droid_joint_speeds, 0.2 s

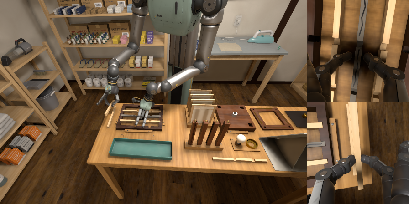R joints 6 14 -15 94 -31 -68 105, 562 -177 85, 42 6 -91, 51 -84 18, 5, tips 0 -12 144, 23 84 143, 0 11 146, -23 81 144. L joints 0 3 -23 89 -22 -64 79, 483 23 26, 30 -25 -92, -81 -57 -10, 21, tips 0 20 145, 23 -99 132, 0 -19 147, -23 -99 132. Torso joints 921. Base. Camera 961 526 794, -57 -46 -69, -60 80 -4

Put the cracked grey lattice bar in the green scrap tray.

[0.00, 0.00, 0.00, 0.00, 0.00, 0.00, 0.00, 1.00, 0.000, 0.000, 0.000, 0.000, 0.000, 0.000, 0.000, 0.000, 0.000, 0.000, 0.000, 0.000, 0.00, 0.00, 0.00, 0.00, 0.00, 0.00, 0.00, 0.89, 0.000, -0.022, 0.004, 0.000, 0.000, 0.000, 0.000, 0.023, 0.001, 0.000, 0.000, 0.000, 0.000, 0.000, 0.000, 0.00]
